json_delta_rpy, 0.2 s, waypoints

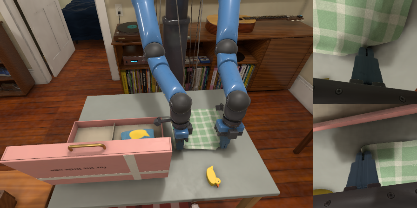R 639 -80 20, 11 3 -99, -99 1 -11, 2. L 646 105 21, 12 -4 -99, 2 100 -3, 1. Base. Camera 1067 -193 662, -74 3 -68, 6 100 -2

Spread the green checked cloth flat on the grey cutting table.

{"right": {"position": {"x": 10.0, "y": -0.4, "z": -1.2}, "rotation": {"roll": -0.2, "pitch": 0.1, "yaw": 0.0}, "grip": 0.00}, "left": {"position": {"x": 7.9, "y": 0.4, "z": -1.2}, "rotation": {"roll": 0.0, "pitch": -0.1, "yaw": 0.0}, "grip": 0.00}, "base": {"forward": 0.0, "left": 0.1, "turn_left": 0.0}}
